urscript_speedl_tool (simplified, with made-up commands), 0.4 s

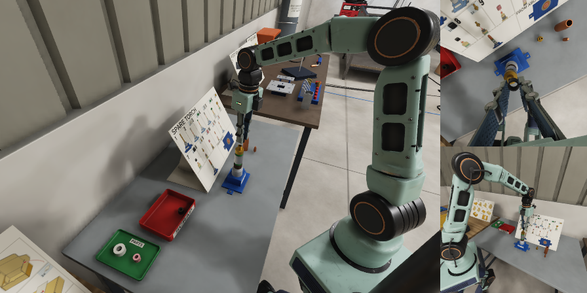R 98 485 679, -1 100 1, 62 0 78, 20. Base. Camera 721, 2 62 78, 100 -3 0

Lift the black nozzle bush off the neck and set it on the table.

speedl(in_tool([-0.044, 0.193, -0.019, 0.00, 0.00, 0.00]), a=5)
rq_move(227)
set_base([0.000, 0.000, 0.000])
